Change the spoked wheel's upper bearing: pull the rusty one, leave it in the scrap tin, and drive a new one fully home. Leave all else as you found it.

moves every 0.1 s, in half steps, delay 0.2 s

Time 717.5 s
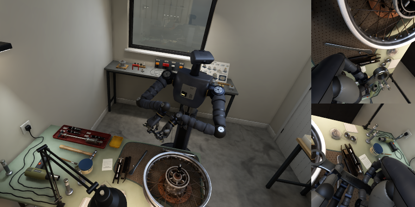C533 R519725491500600500419500441006t517532607i518560608m506545564r490543556l479542552e491707564 L529723478420500440499400501000t515462624i521448626m508448625r487447622l472447610e637700480

hold
Rt501505497i501495498 Lm500514492r502509495l503504498
Rt501500500i500499500
Rt500498500i500501500
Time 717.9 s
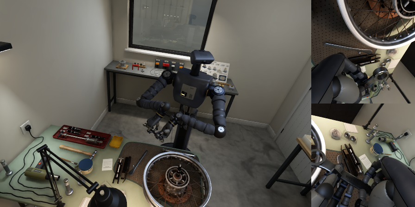C533 R519725491500600500419500441006t517532606i518560608m506545564r490543556l479542552e491707564 L529723478420500440499400501000t515462624i521448626m505448625r487447622l473447610e637700480

Rt500497500i500502500 Lm503512493r501508496l503503499
Rt500496501i500504500
Rt499492502i499509500m500499503r500499502l500499501
Rt499489501i499511499m500499505r500500504l500498503 Ll501502499
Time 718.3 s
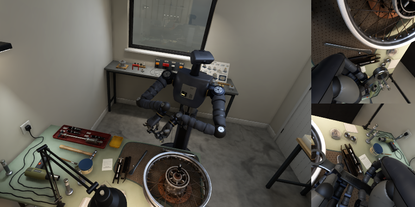C533 R519725491500600500419500441008t517531606i518562608m506545564r490543556l479542552e491707564 L529723478420500439499400501000t515462624i521448626m501448625r488447622l473448609e637700480

R500500500t499492500i499507500m500500506r500499504l501497504
Rt500498499m500500506l500499505 Li497529484r501506497l499500500
Rm500500505r500497504
R500494500t500502499m500499504r500498504l500500504
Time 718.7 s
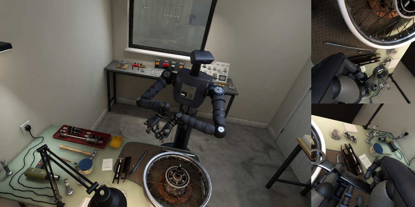C533 R519725491500600500419500441022t517521608i517571608m506544567r490542559l478540553e491707564 L529723478420500439500400501000t516461624i521447626m501448625r488449621l474449609e637700480

R500484500r500499504e494486494
R502468499r500500502e479458486 Ll499501499
R501450502m500500501r500500502e464426480
R495438504e461416483
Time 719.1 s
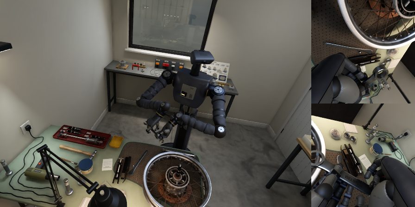C533 R519724491500600500419500441022t516521607i517573608m506544573r490540564l478539559e491706564 L529723478420500440500400501000t516461624i521447626m501448625r488449621l474449609e637700480

R489438506e467422490
R484448509e472434499 Lt506456472m504513493l499500500
R475462513e469448514
R471478514502496499500e466456526 L505498496
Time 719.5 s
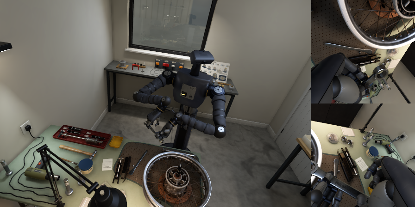C533 R518712492500600499419499441021t516522606i517573608m506544574r490540566l478539560e483690560 L529723478420500439500400501000t516461624i521447626m501448625r488449621l473449608e637700480

R473494515502488499500e467464534 L513498489500498500500
R479506513504478499500e469478540 L525498475501494497500
R489516512506466498500e472490543 L543496458501492496500
R496522508506456498500e480502540 L558494445500492494500
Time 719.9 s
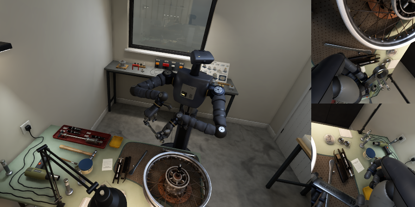C533 R512707495500600500422500438021t516522606i517573608m506544574r490540566l478539560e476679565 L531723477421500439499400501000t515461624i521447626m501448625r488449621l472449608e638700480

R502526506508450497500 L569494435501490491500
R504528505508448497500 L575494429501486491500
R504530507507448496500 L577494428501486491500
R504532507507448496500e490518535 L578494430500488494500
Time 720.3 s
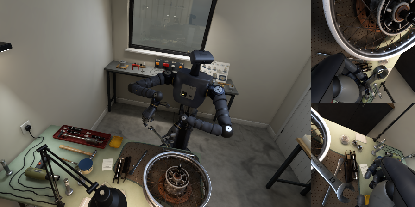C533 R511711497500600506445505417021t516522606i517573608m506544574r490540566l478539560e471679574 L543723465425505434494400500000t515461624i521447626m501448625r488449621l472449608e650695478

R504530505506446498500 L580494431501488496500t505456472i497529483m504514492
R504530505506446498500 L584496434501486497500
R504530505508448497500 L584498436502486499500
R504528505508450497500 L585500440500486500500
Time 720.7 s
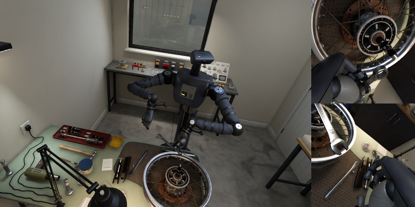C533 R511718498499599511483511402021t516522606i517573608m506544574r490540566l478539560e469682581 L561722449432509427488401499000t515461624i521447626m502448625r488449621l472449608e665689478

R504524505506456498500 L587498439500486500500
R502520506504466499500 L587500439500486500500
R501514504504478499500 L587504439500486500500
R501506502502488499500 L585508440500486500500
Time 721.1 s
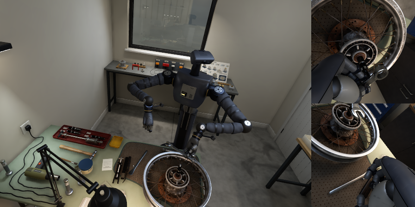C533 R512725499496599516520516403021t516522606i517573608m506544574r490540566l478539560e469684584 L580721435441509420488401497000t515461624i521448626m502448625r488449621l472449608e680683483

R503502501500494500500 L585510438501486502500
R500500500 L582512441501486502500
L577514445500488500500
L562522452500490500500
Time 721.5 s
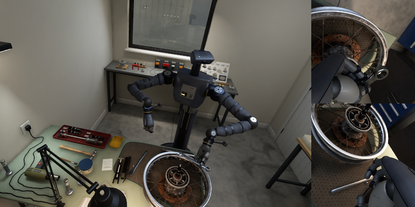C533 R512727500494598516532517407021t516522606i517573608m506544574r490540566l478539560e469684584 L599723421449509414489401496000t515461624i521448626m502448625r488449621l472449608e690679488

L541530465500490500500
L518534479
L497536492
L489532499500498500500
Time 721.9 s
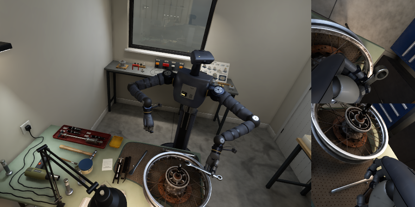C533 R513726500494598516532517407021t516522606i517573608m506544574r490540566l478539560e469684584 L614728410457509410489401496000t515461624i521448626m502448625r488449621l472449608e694679491

L491522503t504457472i497529483m503515491r501505498l499500500
L492512503
hold
Lm501514492l500501500
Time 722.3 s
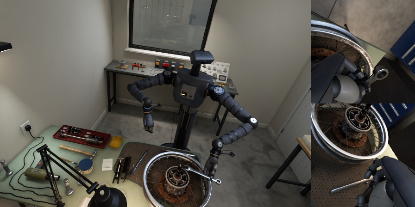C533 R512727500494598516532517407021t516522606i517573608m506544574r490540566l478539560e469684584 L612735409458509410488401496000t515461624i521448626m503448625r488448621l472448608e691682489

L501498502501500502500
Lm500513493r501506497
Lm498511494
hold
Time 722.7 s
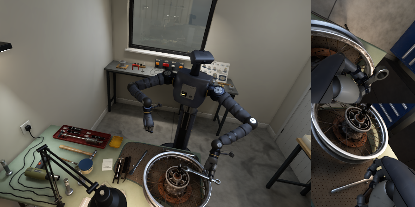C533 R512727500494598516532517407021t516522606i517573608m506544574r490540566l478539560e469684584 L612736409458509410488401495000t515462624i521448626m506448625r488448622l472448609e691682489

Li497529484l501502500
L498498501t504457473m501514492l502502500
L496498499
L491496499501502502500i497530483m503515491l502502499
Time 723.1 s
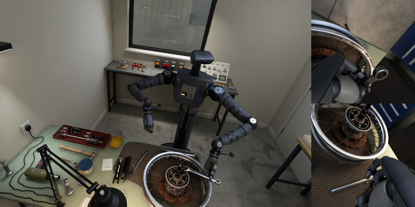C533 R512727500494598516532517407021t516522606i517573608m506544574r490540566l478539560e469684584 L612736409458509410489401495000t515461624i521448626m503448625r488448622l471448609e691682489

L487494498501504502500
L485494499
L485496501503502501500
L489496499
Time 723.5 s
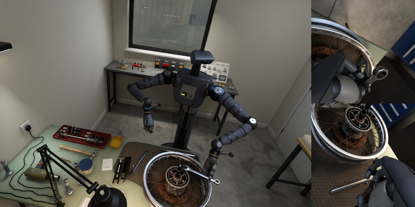C533 R512727500494598516532517407021t516522606i517573608m506544574r490540566l478539560e469684584 L610735409457509410489401495000t515462624i521448626m502448625r488448621l473449609e690682489

L494498500500502500500
L496498501
L494498502
L494498502
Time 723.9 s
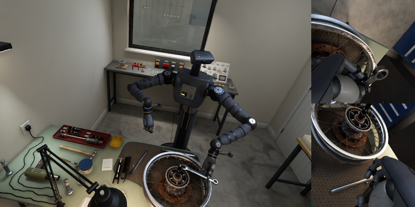C533 R512727500494598516532517407021t516522606i517573608m506544574r490540566l478539560e469684584 L608735408456509411489401495000t515462624i521448626m502448625r488448621l473449609e689683488

L494500500m503515491l500501500
L492500503
hold
L497498505m501513492l501502499
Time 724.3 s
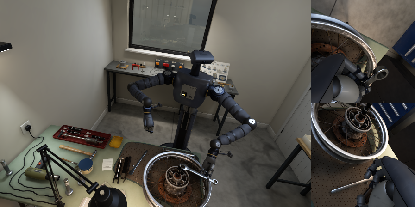C533 R513726500494598517532517407021t516522606i517573608m506544574r490540566l478539560e469684584 L607735408456509411489401495000t515461624i521448626m503448625r488448621l473449609e688683488

hold
hold
L498498501m504516490
L496498501
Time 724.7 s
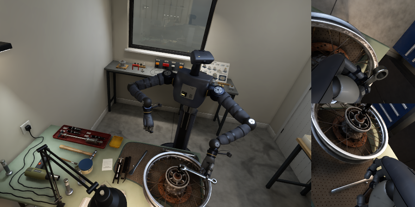C533 R512727500494598517532517407021t516522606i517573608m506544574r490540566l478539560e469684584 L606735409455509411489401495000t515462624i521448626m501448625r488448621l472449609e688683487

L496498501
Lm501514492
hold
Lm500512493
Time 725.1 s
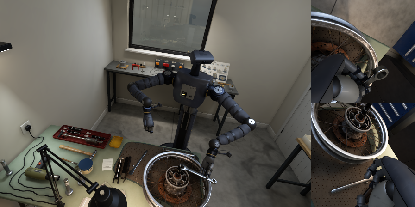C533 R512727500494598517532517407021t516522606i517573608m506544574r490540566l478539560e469684584 L606735409456509411489401495000t515462624i521448626m504448625r488448621l472449609e687683487

Lm498511494
hold
L498500501m500512493r500505497
L496500501m502515491
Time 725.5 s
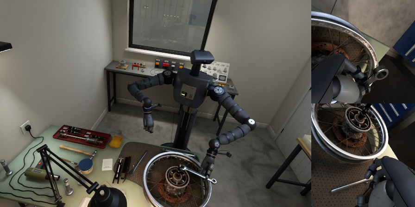C533 R512727500494598517532517407021t516522606i517573608m506544574r490540566l478539560e469684584 L606735409455509411489401495000t515462624i521448626m505448625r488448621l473449609e687683487

L494498502m501514492
L492498503m498511494r501504498
L489498504m499512493
L489498504
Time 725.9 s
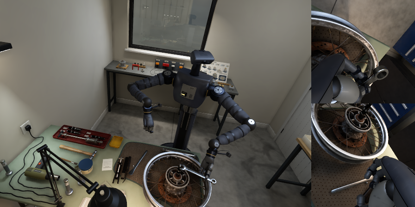C533 R512727500494598517532517407021t516522606i517573608m506544574r490540566l478539560e469684584 L605735409456510411489401495000t515462624i521448626m506448625r487448621l473449609e687684487

L487498504m502515491l501501500
L487498504m504516490
L491498503
L494498502m502514492l501502499
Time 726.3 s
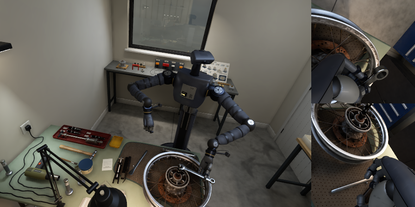C533 R513727500494598517532517407021t516522606i517573608m506544574r490540566l478539560e469684584 L603735409456510411489401495000t515462624i521448626m501448625r487448621l472449609e686684486

hold
hold
Rt500499501i500501502 Lm503515491
Rt501495508i499507510m499501511r500499505l501499501 Lm504516490
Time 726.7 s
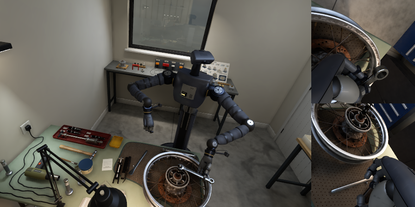C533 R513727500494598517532517407021t516522606i517573608m506544574r490540566l478539560e469684584 L602735409456510411489401495000t515462624i521448626m502448625r487448621l473449609e685685486

Rt501484516i501520516m498509532r499502525l502497513
Rt502473516i502526514m498538547r497527550l499509538 Lm502514491l500501500
Rt498472508i504521506m498559538r497556550l493541547 L497498503
Rt499482502i504510501m500553519r499559530l491565529
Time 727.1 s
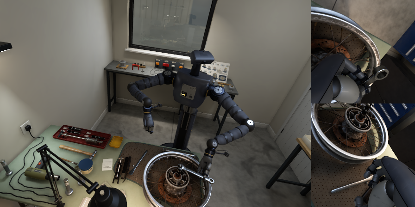C533 R512727500494598517532517407032t517516615i516581619m506544587r490538574l479537563e469684584 L602735409456510411489401495000t515462624i521448626m503448625r487448621l473449609e685685486

Rt497492499i503506499m501527503r500543506l494555506
Rt499497499m500510499r500520498l499526495
Rr500509498l500510495
Rm500503500
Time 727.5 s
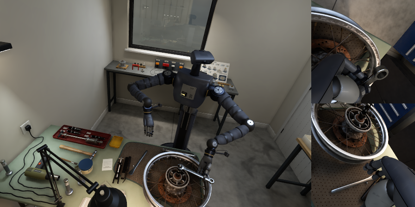C533 R513727500494598517532518407096t516489623i521604625m504603626r488598623l471595607e469684584 L602735409456510411489401495000t515462624i521448626m503448625r487448621l473449609e685685486

R503502495500498500500t500509501i500492500m500491500r500491500l501493503 Lt503457473i497530482m502515491l501502499
R507506483502492499500t500517501i500488500m500488500r500488500
R517514463503484497500t500516501i500487500m500488500r500488500
R528522438503474497500t500514500i500488500m500488500r500489500l500493503 L496500501t503457474m500513493
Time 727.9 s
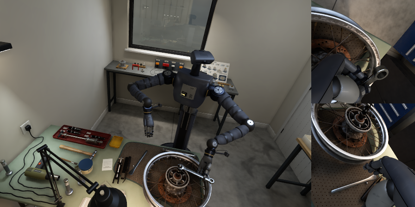C533 R513727499494598517532518407096t515490623i521603625m504604625r488605622l472602603e469684583 L602735409456510411489401495000t515462624i521448626m503448625r487448621l473449609e685684486

R537530416501466497500t500507500i500493500m500488500r500488500l500491502
R546534398499462498500t500505500i500494500m500495500r500495500 L496502501m499511495
R547538400498462501500t500502500i500499500r500495500 L497502503m496507496
R541542413496468501500t500507500i500497500m500500499
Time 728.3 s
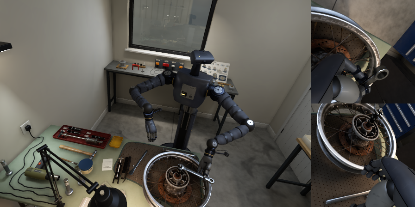C533 R518731486493598518549519415064t515508624i521586625m504587625r488588622l473590609e476687569 L602735409456509411489401495000t515462624i521448626m509448625r487448621l473449609e685685486

R527548436494476502500t500501500i500498500m500497500 L497500503m498511494
R517554463494486502500t500506500i500496500m500497500 Lm500513493
R507560483496494501500t500497500i500499500e527518485
R501564496
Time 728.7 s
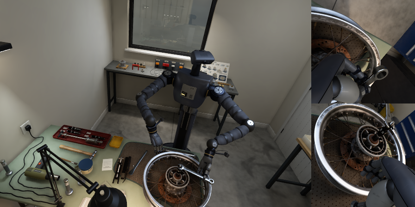C533 R527741466489598514568518429056t515513624i521583625m504585625r488584622l473585609e492690551 L602736409456509411490401495000t515462624i521448626m505448625r487448621l473450609e685685486

R497564499498500501500i500501500 Lm497509495r500503499
R500566500
R500560500
R499552503 Lm498512494r501504498
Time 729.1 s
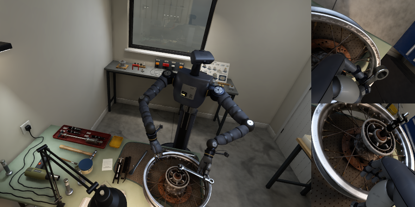C533 R528755464488598513570518431057t515511624i521582625m504583625r488583622l473585609e497695549 L602735409456509411489401495000t515462624i521448626m508448625r487448621l473450609e685685486

R499540503
R499526503 Lm500513493
R498514501t500509500i500491500m500492500r500492500l500491500 Lm503515491
Rt500513500i500488500m500488500r500488500l500487500
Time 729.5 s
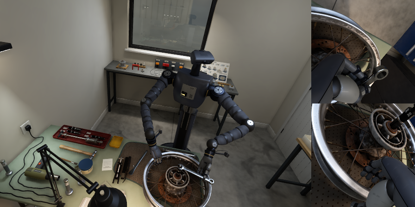C533 R529766464488598513570518431057t515511624i521582625m504583625r488583622l473585609e501700549 L602736409456509411489401495000t515462624i521448626m503448625r487448621l473450609e685685486

Ri500488500m500488500r500488500l500488500
Rt500510500i500488500m500488500r500488500l500488500 Lm501513492
Rt500509500i500488500m500488500r500487500l500488500
Rt500509500i500495500m500490500r500494500l500495500 Lm500512493
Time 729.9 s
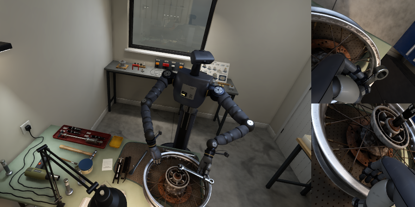C533 R528769464488598512570518431036t515521624i521572625m504573625r488573622l473574609e502700549 L602735409456509411489401495000t515462624i521448626m504448625r487448621l473450609e685685486

Rt500501499i500497499m500499499r500498499l500496500 Lm497509495
Rt500504498i500497498m500500498r500496499l500499500
Rt501510497i500492498m500496498r500498499l500497500
Rm500494499l500496500 Lm499512493
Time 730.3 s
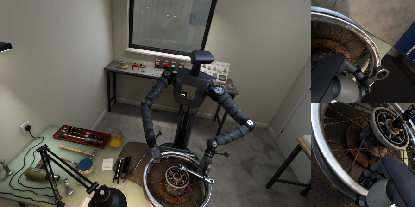C533 R529768464488599512570517431023t515527625i521565626m504565626r487565622l472565609e502700548 L602736409455509411490401495000t515462624i521448626m509448625r487449621l473450609e685685486

Rr500497499
Rt500510498i500493499
Rt500512497i499492498
Rt500513497m500494498 L497498505
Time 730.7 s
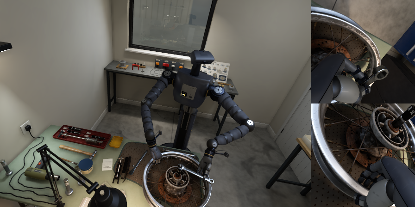C533 R529768464488599512571517431021t516528624i521564625m504565626r487565622l472560609e502700549 L602736409456509411489401495000t515462624i521448626m508448625r487448621l473450609e685685486

L498498507500498500500
Rt501515496i500491497 L499500511500494500500
R495504504 L501500516500490500500
Rt501517495i500490497m501493497r501497499 L501500523500486500500i497529483l502501499
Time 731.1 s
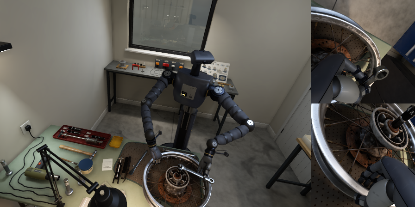C533 R529768464488599511571516431021t515529624i521563626m504565626r487564622l472560609e502701549 L602735410457509410490401495000t515462624i521448626m508448625r487448621l473450609e685685486

R495504504 L503500528500484500500
Rt501519494i500489497m501492497 L503498535500482500500
R499506509 L505498540500482500500r500503499l501500500
Rt503521493i499488496m500491497 L504500543500482500500
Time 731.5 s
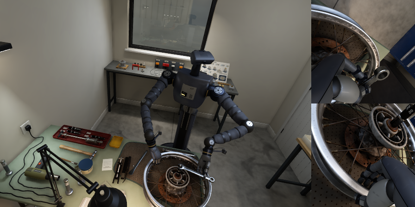C533 R528768463488599511571516431020t515529624i521563625m504565625r488565622l472560609e502701549 L603735412467509406490401494000t515462624i521448626m508448625r487449621l474450608e684686486

R503504514 L502500546501480502500
Rt505523492i499488496 L503502547503480501500t504456473m497512493l499500500
R503504516t506525491i500488496m500489496 L501502548502482499500
L499502549502482499500
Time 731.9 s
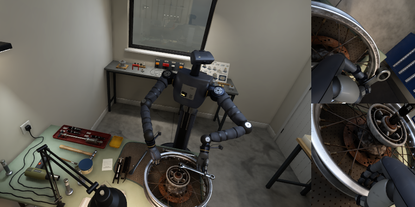C533 R528769462488599510571515431020t513529624i520562625m504566626r488567622l472560609e502701549 L605735416480508402492401493000t515462624i521448626m509448625r487449621l475449609e682688486

Rt507527490i500487496 L497504549502480499500
R504502511t507529490r500493498 L495506548502480499500m496513493l500501499
Rt507531489m501488496 L493508549502482499500t507454470i497528485m496512493r502505498l499501500
R504502511t507532488i500487496 L490508552504482501500
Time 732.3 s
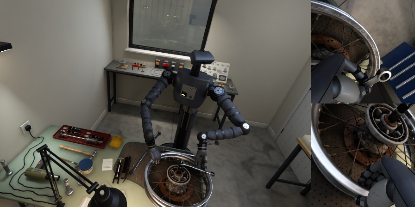C533 R528770463489599510571515431022t513527624i520561625m503566626r488568622l472560609e502701549 L606734422494508400493401492000t516463624i521448626m509449625r487449621l474448609e679691485

Rt508534486i500486495r500493498l500498500 L488508552504482501500
R506502511 L487508555504482499500
Rt509536485i500485494m501487495 L487508555502482499500
Rt509537484l499500500 L484506554503484501500
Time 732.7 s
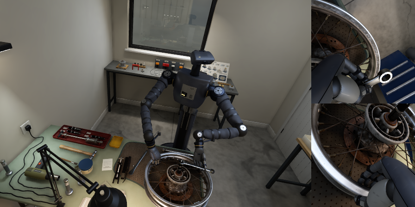C533 R527770463489599510571515431022t513527624i520561625m504566626r488568622l472559609e502701549 L607734426509508401494401491000t517463624i521448626m504449625r488450621l473449609e674694484

R508498510 L483506550503486501500e468512494
R508498510t509539483i499484494m500486495 L483506546503490501500e473510494
Rt510540482i499483494 L484506541503494501500
Rt510541481
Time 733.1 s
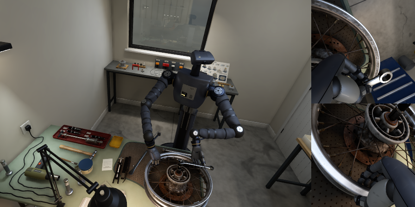C533 R527771463489599510571515431022t513526624i521561625m504566626r488568622l472560610e502702549 L606735431521508403495401491000t518463624i521448626m504449625r488450621l473449609e668696483

L487506532
Rt511542480i500482493m501485494r501492498
Rt511543479i500481493m501484494
Rt511544478i500480492
L485504532
Rt511544478 L484504535504498499500
L481506538504496501500
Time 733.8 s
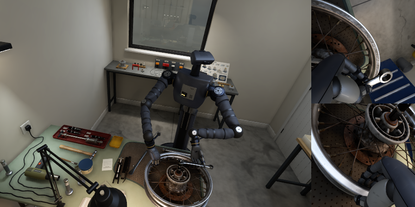C533 R527771463489599510571515431022t513527624i520561625m504567626r487568622l471560610e502702549 L606735432524508403495401491000t518463624i521448626m504449625r488450621l473449609e667697482

R508494510 L478506543503492501500
Rt511543479i501481493l501499499 L478504547503488501500
R509490510 L475504551503486501500
L473504551503486501500
